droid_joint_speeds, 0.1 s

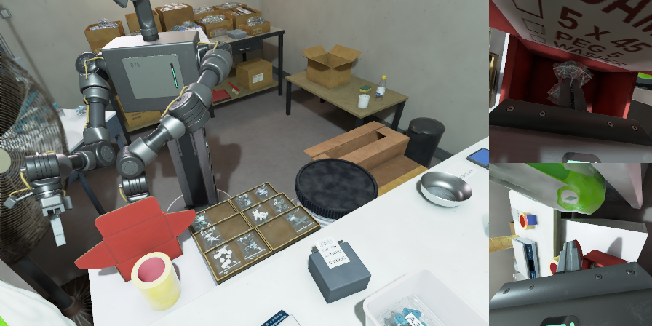R joints 48 -6 13 80 -51 -86 -89, 748 -176 1021, 64 19 -75, -52 -61 -60, 0. L joints 85 -9 -116 59 -60 -16 9, 655 -2 861, 43 5 -90, 45 -87 17, 3. Torso joints 773. Base. Camera 1217 359 1618, -78 -3 -62, 3 100 -8

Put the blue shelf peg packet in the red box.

[0.01, 0.00, 0.00, -0.01, 0.00, -0.01, 0.00, 1.00, 0.03, -0.07, -0.24, -0.10, 0.16, 0.23, 0.05, 0.61, -0.006, 0.000, 0.000, 0.00]
